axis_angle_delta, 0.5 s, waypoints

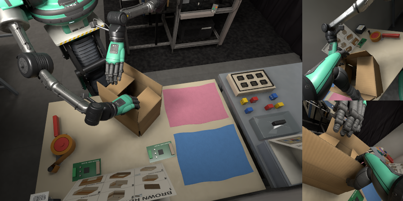R 551 -33 1026, -3 19 -98, -17 97 20, 41, tips 15 19 124, 21 75 125, 4 75 125, -13 75 122, -27 77 109. L 388 17 1106, 0 1 -100, -68 73 1, 96, tips 15 32 110, 21 -126 111, 4 -126 112, -13 -127 108, -30 -122 87. Base. Camera 906 -169 1711, -41 31 -86, 60 80 0

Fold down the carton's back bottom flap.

right position: -0.1 0.6 -1.0; rotation: 0.97 0.22 -0.05 3.4; gripper: 4.1; thumb: 0.0 0.0 0.0; index: 0.0 0.0 0.0; middle: 0.0 0.0 0.0; ring: 0.0 -0.1 0.0; little: 0.0 0.0 0.0
left position: 1.1 -0.6 -0.4; rotation: 0.01 0.00 -1.00 15.3; thumb: 0.0 0.2 -0.2; index: 0.0 -0.1 -0.2; middle: 0.0 -0.1 -0.2; ring: 0.0 -0.3 -0.2; little: -0.1 -0.3 -0.3
base: 0.0 0.0 0.0
